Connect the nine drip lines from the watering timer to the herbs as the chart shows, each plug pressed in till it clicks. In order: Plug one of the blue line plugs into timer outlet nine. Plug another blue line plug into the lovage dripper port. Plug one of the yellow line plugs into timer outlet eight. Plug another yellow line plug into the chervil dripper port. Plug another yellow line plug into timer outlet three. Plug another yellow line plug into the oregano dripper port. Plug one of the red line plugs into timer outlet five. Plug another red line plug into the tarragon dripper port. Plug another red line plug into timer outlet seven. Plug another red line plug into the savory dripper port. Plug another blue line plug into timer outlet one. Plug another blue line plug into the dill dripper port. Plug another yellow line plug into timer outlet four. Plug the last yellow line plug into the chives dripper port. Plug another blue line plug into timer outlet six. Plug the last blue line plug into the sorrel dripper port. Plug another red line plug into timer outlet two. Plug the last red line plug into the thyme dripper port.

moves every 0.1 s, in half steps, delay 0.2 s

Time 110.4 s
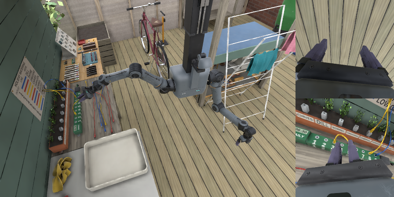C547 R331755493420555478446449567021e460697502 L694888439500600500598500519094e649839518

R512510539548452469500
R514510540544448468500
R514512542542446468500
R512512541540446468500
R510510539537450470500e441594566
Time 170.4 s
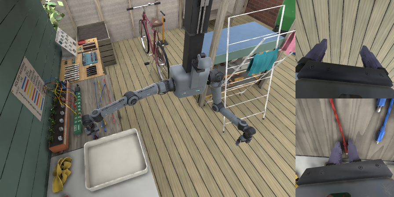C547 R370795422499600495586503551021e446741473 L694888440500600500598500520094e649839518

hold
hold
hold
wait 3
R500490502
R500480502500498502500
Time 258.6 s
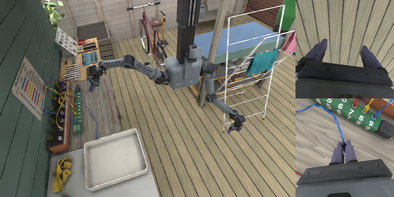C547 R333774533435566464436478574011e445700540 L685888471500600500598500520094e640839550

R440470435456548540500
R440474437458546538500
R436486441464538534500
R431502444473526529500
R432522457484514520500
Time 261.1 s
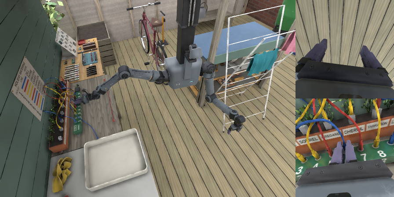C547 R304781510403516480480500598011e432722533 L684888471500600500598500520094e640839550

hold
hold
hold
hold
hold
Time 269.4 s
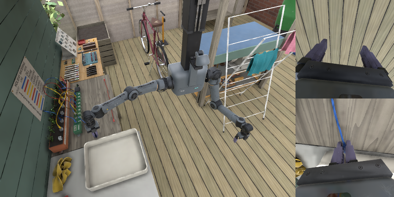C547 R370782420491598484580517558011e449725483 L692888448500600500598500520094e647839527

R441426506484446557500
R441424504486448557500
R443424504494456560500e515458534
R443426508508466561500e522468504
R441424510522478563500e531480475
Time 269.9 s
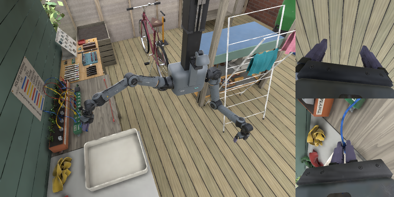C547 R354762422457580458525555580011e452708498 L692888448500600500598500520094e647839527

R440424514533490566500e537488452
R440424516539498570500
R440422518539500570500
R441426522537500566500
R442434532534502558500
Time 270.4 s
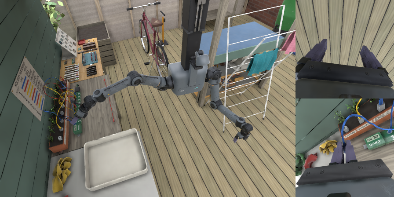C547 R337741426421552467482532593011e461706486 L692888448500600500598500520094e647839527

R440450554526502543500
R438470576515500528500
R433486598506500515500e462510536
R432496609e455512549
R438502606e452514557
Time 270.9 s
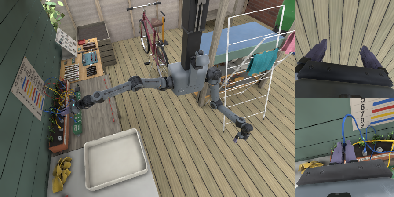C547 R319726444405521477476499597011e457711486 L692888448500600500598500520094e647839527

R446502595e456518556
R461500568
R475500542
R488500519
R497500506
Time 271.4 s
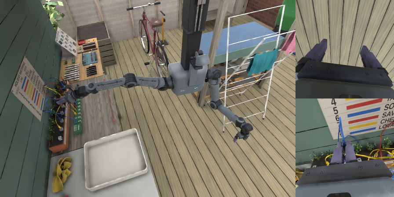C547 R306726465405521476476500597011e446715499 L691888448500600500598500520094e647839527

hold
R500500500
hold
R492502503500500502500
R483506508500500504500
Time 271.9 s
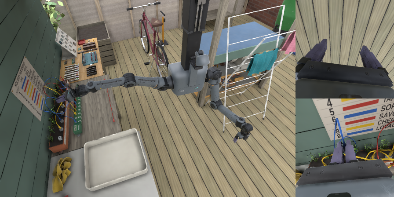C547 R305727466405521477476500597011e446715499 L692888448500600500598500520094e647839527

R468512517497500508500
R457516522497500512500
R457530522497500512500
R462540516497500510500
R473552511
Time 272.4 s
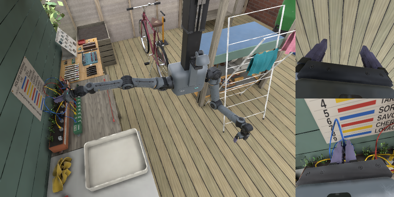C547 R296731471404514476476500597011e438727503 L691888448500600500598500520094e647839527

R483558506
R488560501500500502500
R490562501
R494558501
R496554500
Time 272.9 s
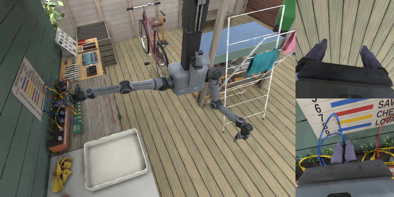C547 R291748472403511476476500597011e433742506 L692888448500600500598500520094e647839527

R496548500
R498538500
R500526500
R500514500
R500506500
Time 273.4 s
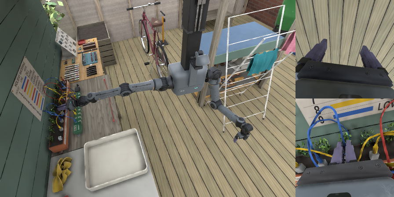C547 R291759472403511476476500597011e432746505 L692888448500600500598500520094e647839527

hold
hold
hold
R500502500
R500506498
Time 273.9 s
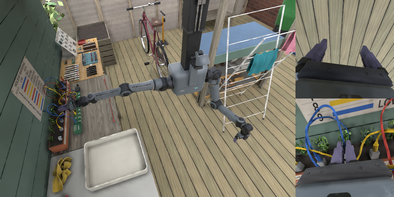C547 R291759472403511476476500597011e432746505 L692888448500600500598500520094e647839527

R500514498
R502518500
R504522500
R506530503
R508536503
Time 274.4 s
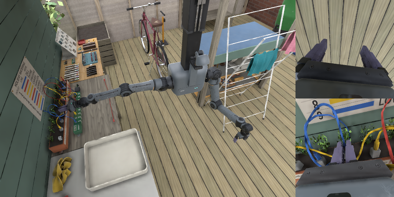C547 R291761472403509476476500597011e432746505 L691888448500600500598500520094e647839527

R508540503
R508540505
R508534505
hold
hold
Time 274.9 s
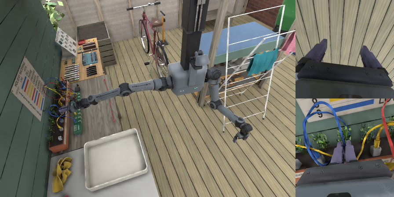C547 R291763472403507476476500597011e432745504 L690888448500600500598500520094e647839527

R504520502500500496500
R502506500500500498510
R502504500
R502504500500500498500
hold
R502502500500500500500
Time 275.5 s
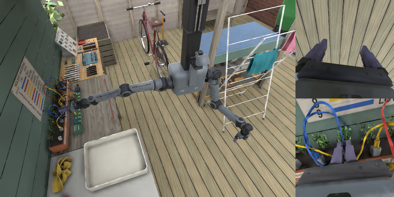C547 R291763472403507477476499597018e432747504 L691888448500600500598500520094e647839527

R500500500
hold
hold
hold
hold
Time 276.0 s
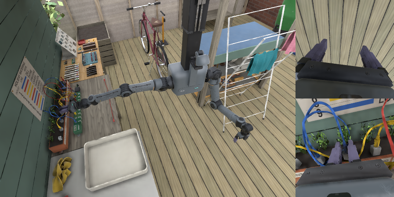C547 R291763472403507477476499597021e432747504 L692888448500600500598500520094e647839527

hold
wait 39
R502500500
R508498501
R518490502e516450480
R538472506
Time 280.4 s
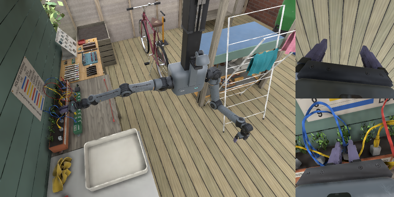C547 R292763472403507477476499597021e432745504 L692888448500600500598500520094e647839527

R555456512498502498500
R571448512489506487500
R580454508480510476500
R587474499468514464500e568394505
R589496491457520451500e562410519
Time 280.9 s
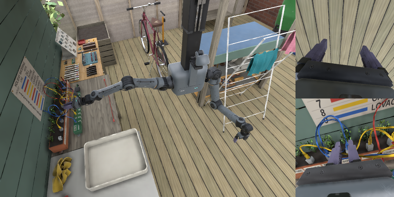C547 R310751475403517480482513598021e446715498 L692888448500600500598500520094e647838527

R592508486450524444500e555422536
R594512484448524440500e545434549
R596514482448524440500e536448556
R599514480448524440500e524460573
R599518480454524441500e502480597
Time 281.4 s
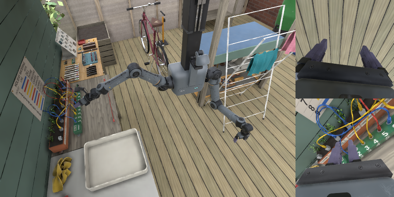C547 R334753472417552483517553583021e460695509 L692888448500600500598500520094e647839527

R599520480460524441500e488498597
R609530479470526441500e487506569
R621542479483528436500e479516542
R631550478493530433500e467528525
R637554478497528431500e457538509
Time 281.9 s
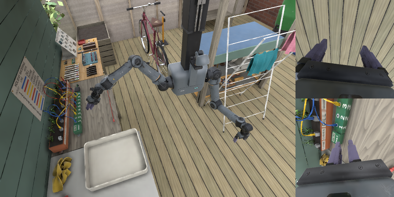C547 R363761467450584478566553554021e459693530 L692888449500600500598500520094e647839527

R633552478499526432500e452546499
R623546481501524438500e459542492
R594534484499520452500
R564522489500512466500
R533510493500506480500
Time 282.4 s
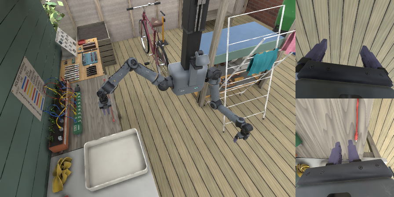C547 R396774462498599484594508534021e449703531 L692888448500600500598500520094e647839527

hold
R502500498
hold
hold
R500510500
R500524500500502500500
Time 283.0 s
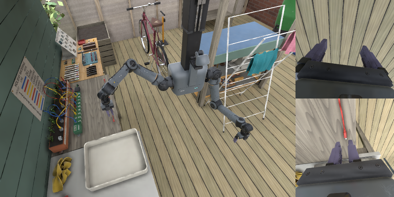C547 R400775462506599484595499531021e448704531 L692888448500600500598500520094e647839527

R502544502500504500500
R504562502500504500500
R504562502500504500500
R504554500
R502540498500502500500
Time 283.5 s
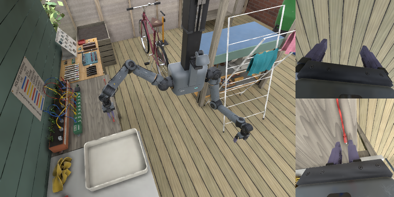C547 R401786462506599484596499529021e443711534 L692888448500600500598500520094e647839527

R500530498
R500518498
R500512498
R500508498
R500508498500500500479
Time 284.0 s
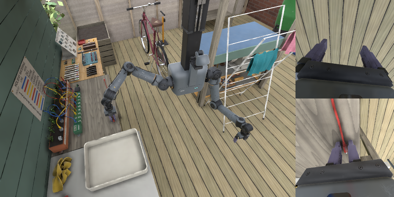C547 R401795462505599484596499527021e441714535 L691888448500600500598500520094e647839527

hold
hold
R502508500
hold
hold
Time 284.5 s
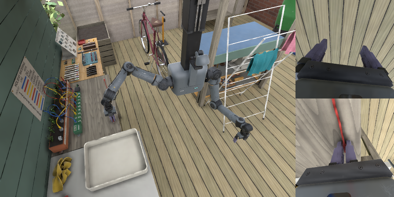C547 R400795462505599484596500527011e440714535 L691888448500600500598500520094e647839527

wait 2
R504498500
R502488502
R489468507503496506500
R475456509508490515500
R452456513515480526500
